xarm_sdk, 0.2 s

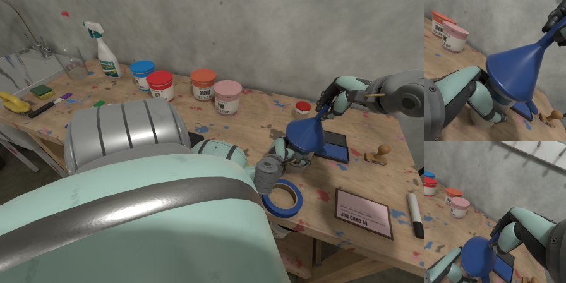R 487 318 236, -2 30 -95, 50 83 25, 10, tips 15 34 124, 21 60 125, 4 59 125, -12 55 122. L 488 329 69, 87 -16 -46, -18 -98 0, 67, tips 15 -5 125, 21 -86 125, 5 -88 125, -12 -87 121. Camera 81 73 544, 26 63 -73, 92 -40 -1
right.set_servo_cartesian([486.7, 318.2, 236.3, 165.3, -9.4, 151.7])
right.set_gripper_position(90)
right.move_thumb(14.8, 34.0, 124.1)
right.move_index(21.3, 59.6, 125.5)
right.move_middle(3.8, 58.7, 124.8)
right.move_ring(-12.4, 55.0, 121.8)
left.set_servo_cartesian([487.9, 328.6, 68.5, 179.5, -62.8, -10.0])
left.set_gripper_position(591)
left.move_thumb(15.5, -5.3, 124.7)
left.move_index(20.8, -86.1, 125.4)
left.move_middle(4.5, -87.9, 125.0)
left.move_ring(-12.2, -87.2, 121.3)

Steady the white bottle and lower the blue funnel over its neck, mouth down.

right.set_servo_cartesian([485.3, 324.6, 237.2, 169.9, -6.3, 145.5])
right.set_gripper_position(0)
right.move_thumb(15.7, 40.8, 122.5)
right.move_index(20.8, 54.2, 123.9)
right.move_middle(3.7, 57.0, 124.3)
right.move_ring(-12.4, 55.7, 121.8)
left.set_servo_cartesian([487.7, 329.2, 69.0, 179.3, -62.8, -9.8])
left.set_gripper_position(455)
left.move_thumb(14.7, -22.0, 124.3)
left.move_index(20.9, -79.9, 125.3)
left.move_middle(4.5, -83.4, 124.7)
left.move_ring(-12.0, -84.9, 121.3)
